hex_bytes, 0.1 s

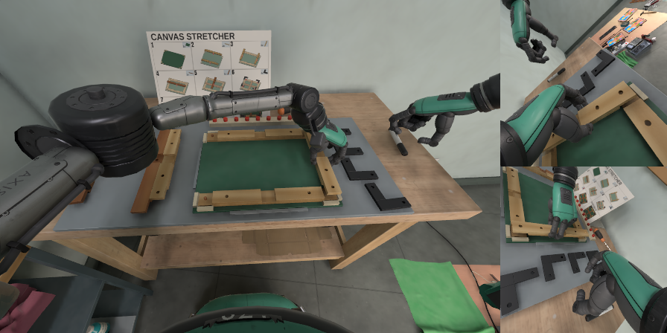R 408 330 372, 0 100 -1, -74 0 67, 23, tips 16 20 106, 17 73 108, 6 43 74, -10 41 66, -21 39 60. L 208 403 359, 1 100 3, -100 1 -6, 30, tips 14 -24 124, 23 -69 125, 6 -69 125, -10 -43 56, -22 -41 51. Base. Head -3 46. Camera 462, 0 77 64, 100 0 0

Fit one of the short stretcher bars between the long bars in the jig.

800800800800800800C248008008008008008008008008008008008008008008008017FF82C800800800D64800800800800800800800800800800800800800800800800800800800800
